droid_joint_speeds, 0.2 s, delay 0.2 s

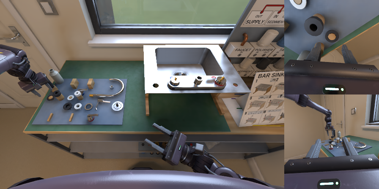R joints -30 62 -38 130 10 34 21, 287 -36 184, 46 86 19, 88 -47 0, 57. L joints 92 49 -124 41 -60 18 -46, 576 579 77, 12 12 -99, -71 70 0, 56. Torso joints 763. Base. Head 0 53. Camera 128 1 646, 60 0 -80, 0 -100 0

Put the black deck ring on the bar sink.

[0.00, 0.00, 0.00, 0.00, 0.00, 0.00, 0.00, 0.48, -0.08, -0.04, 0.01, -0.07, 0.05, 0.03, 0.01, 0.49, 0.000, 0.000, 0.000, 0.00, 0.00, 0.00]
